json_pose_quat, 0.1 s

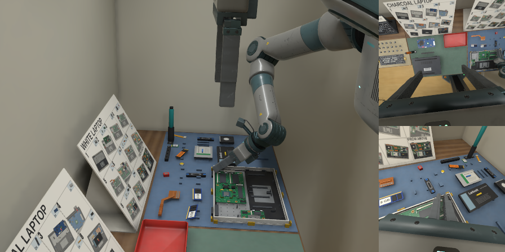R 435 -395 32, 59 -38 -71, -54 -84 0, 10. L 485 193 513, 0 0 -100, 0 -100 0, 128. Base. Camera 550 908 736, -1 -92 -39, -100 -1 3
{"right": {"position": [0.435, -0.395, 0.032], "rotation": [0.108, 0.886, -0.260, 0.367], "gripper": 0.010}, "left": {"position": [0.485, 0.193, 0.513], "rotation": [0.000, 1.000, 0.001, -0.001], "gripper": 0.128}, "base": [0.000, 0.000, 0.000]}

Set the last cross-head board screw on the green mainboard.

{"right": {"position": [0.439, -0.399, 0.050], "rotation": [0.101, 0.885, -0.277, 0.361], "gripper": 0.020}, "left": {"position": [0.486, 0.193, 0.513]}}
